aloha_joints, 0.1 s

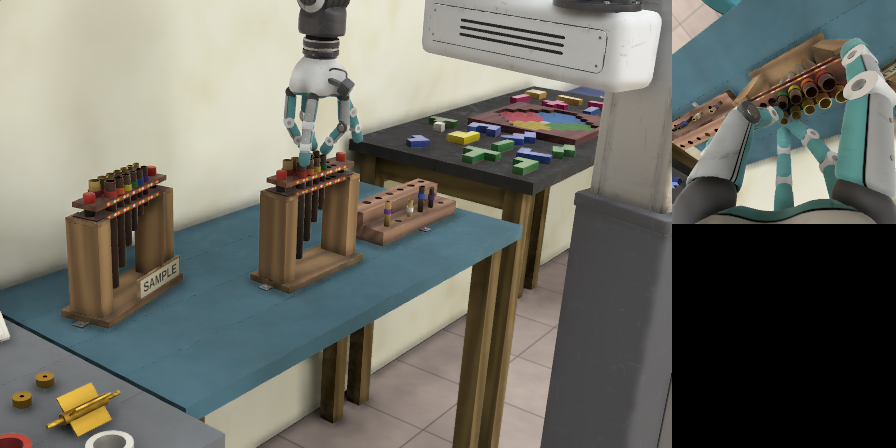R joints -9 47 112 0 21 -12, 522 78 832, 0 0 -100, 93 37 0, 15, tips 0 -15 146, 92 -30 144, 9 13 146, -9 13 146, -92 -30 144. Torso joints 770. Base. Camera -609 1001 1223, 71 -61 -34, -64 -77 5
[-0.166, 0.823, 1.955, -0.006, 0.358, -0.209, 0.10, 0.000, -0.015, 0.146, 0.092, -0.030, 0.144, 0.009, 0.013, 0.146, -0.009, 0.013, 0.146, -0.092, -0.030, 0.144, 0.770, 0.000, 0.000, 0.000]

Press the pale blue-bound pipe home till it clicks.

[-0.166, 0.823, 1.955, -0.006, 0.358, -0.209, 0.10, 0.000, -0.016, 0.146, 0.107, -0.035, 0.135, 0.010, 0.013, 0.146, -0.010, 0.013, 0.146, -0.105, -0.034, 0.136, 0.770, 0.000, 0.000, 0.000]
